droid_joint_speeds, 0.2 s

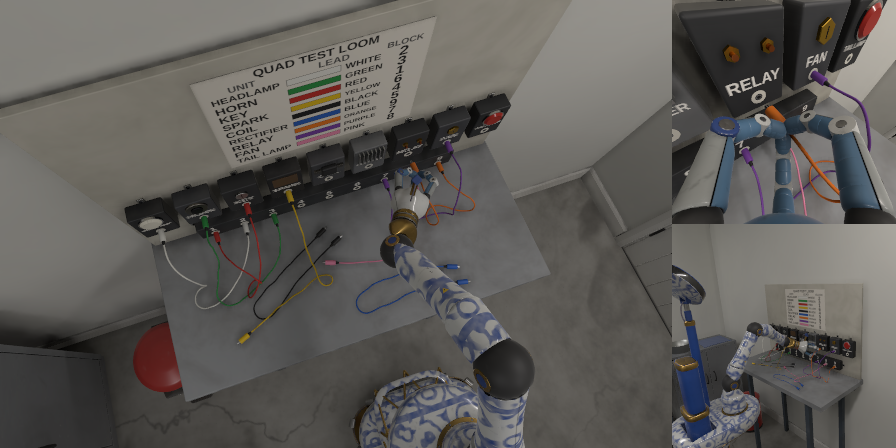R joints 6 29 17 98 -105 45 -122, 722 -84 184, 76 -54 -36, -65 -62 -44, 0, tips 0 -6 131, 9 3 134, -8 4 134. Torso joints 477. Base. Camera 325 255 1225, 30 -10 -95, -31 -95 0

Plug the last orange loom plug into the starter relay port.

[-0.01, 0.03, 0.00, -0.04, 0.01, 0.00, -0.03, 0.89, 0.000, 0.000, 0.000, 0.000, 0.000, 0.000, 0.000, 0.000, 0.000, 0.000, 0.000, 0.000, 0.00]
